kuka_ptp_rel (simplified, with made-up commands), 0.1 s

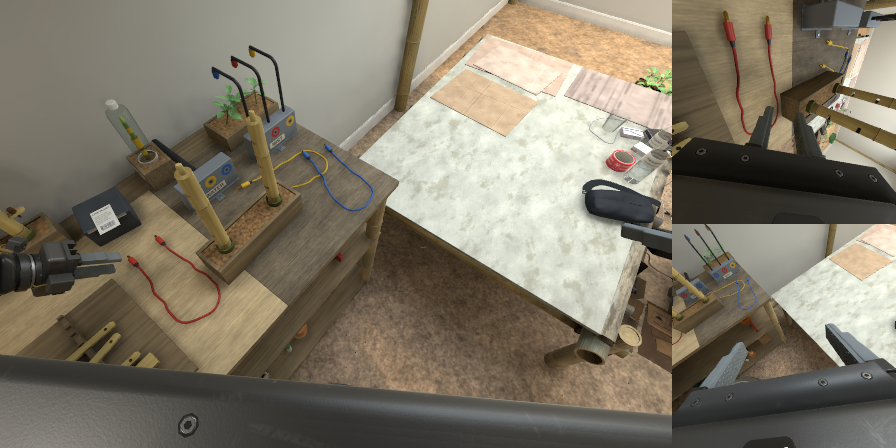R joints 85 104 -93 131 -31 -1 -95, 424 -452 397, 69 38 -61, 48 -88 0, 110. L joints 48 87 -103 96 0 21 -42, 387 515 161, 50 -50 -71, 41 -58 70, 29. Torso joints 913. Base. Head 5 57. Camera 120 5 795, 54 4 -84, 8 -100 0

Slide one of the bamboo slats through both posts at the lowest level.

R: PTP_REL {A1 0.02, A2 -0.11, A3 0.10, A4 -0.04, A5 -0.09, A6 -0.02, A7 0.10}
SET_base({forward 0.0, left 0.0, turn_left 3.35})
